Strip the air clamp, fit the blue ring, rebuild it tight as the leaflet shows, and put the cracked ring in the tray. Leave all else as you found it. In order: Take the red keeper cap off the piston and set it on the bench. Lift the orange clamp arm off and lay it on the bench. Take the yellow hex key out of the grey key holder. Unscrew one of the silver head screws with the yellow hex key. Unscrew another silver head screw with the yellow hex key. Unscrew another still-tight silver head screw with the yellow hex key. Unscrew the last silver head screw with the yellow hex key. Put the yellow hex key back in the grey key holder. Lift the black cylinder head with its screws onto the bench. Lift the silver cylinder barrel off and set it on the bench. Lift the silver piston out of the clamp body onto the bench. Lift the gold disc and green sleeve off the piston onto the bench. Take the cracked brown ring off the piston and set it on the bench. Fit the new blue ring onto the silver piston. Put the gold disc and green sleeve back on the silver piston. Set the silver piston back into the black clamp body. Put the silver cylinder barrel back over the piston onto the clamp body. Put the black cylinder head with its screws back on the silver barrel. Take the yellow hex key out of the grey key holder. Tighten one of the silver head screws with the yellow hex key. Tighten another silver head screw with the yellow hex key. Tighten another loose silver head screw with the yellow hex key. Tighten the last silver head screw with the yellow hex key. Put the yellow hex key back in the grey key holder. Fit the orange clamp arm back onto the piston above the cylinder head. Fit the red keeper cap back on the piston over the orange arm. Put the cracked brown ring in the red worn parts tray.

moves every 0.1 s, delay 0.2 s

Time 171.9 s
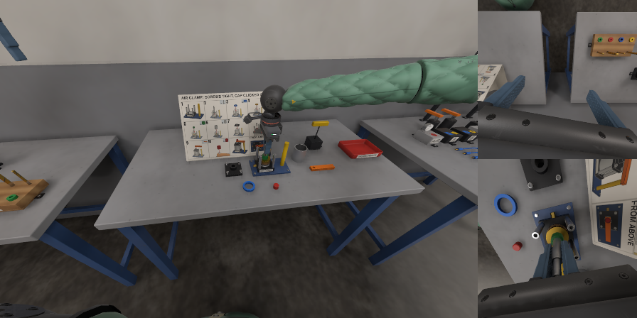C541 R530603382500600500488500599016e641519327 L352518365500600500401500511110e326485243

R501479499e496489499
R500462499
R501448498
R508447492
R519460482e515486482
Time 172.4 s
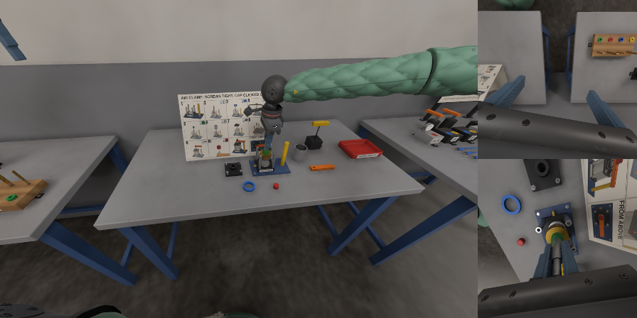C541 R530590381500600500488500599016e641512324 L352518365500600500401500511110e326485242

R530480472e525495476
R537499467e532505473
R540514464e534513472
R538522465e533517473
R534529467e529521476
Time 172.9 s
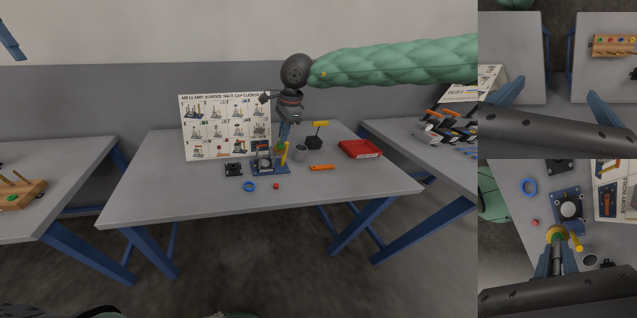C541 R547584366500600501488499599016e656510310 L352518365500600500401500511110e325485243

R529536472e524523481
R522542479e517524489
R514543487e508523499
R507535493e503517504
R503523496e499512506
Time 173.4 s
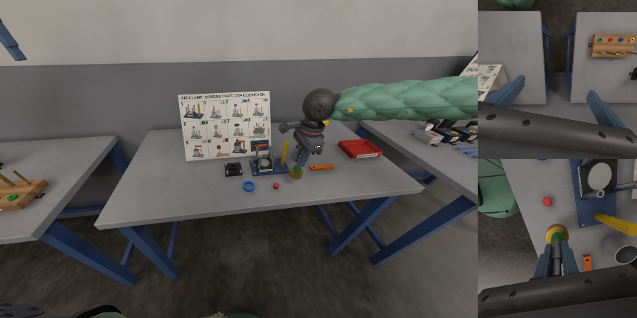C541 R558603356500600501488499599016e668522300 L351518366500600500401500511110e325485243

R501511498e497507506
R500505499e498505505
R501501499e498503504
R501499499e497502504
Re498501503
